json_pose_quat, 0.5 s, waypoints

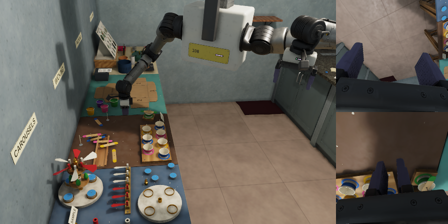R 155 -476 114, 0 0 -100, -82 -57 0, 19. L 368 402 627, 0 0 -100, 0 -100 0, 94. Base. Camera 1298 408 1000, -76 -39 -53, -47 88 3
{"right": {"position": [0.155, -0.476, 0.114], "rotation": [0.001, -0.887, 0.462, 0.002], "gripper": 0.019}, "left": {"position": [0.368, 0.402, 0.627], "rotation": [0.001, 1.000, 0.000, 0.000], "gripper": 0.094}, "base": [0.000, 0.000, 0.000]}

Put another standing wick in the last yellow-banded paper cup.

{"right": {"position": [0.157, -0.624, 0.101], "rotation": [0.001, -0.887, 0.462, 0.000]}}
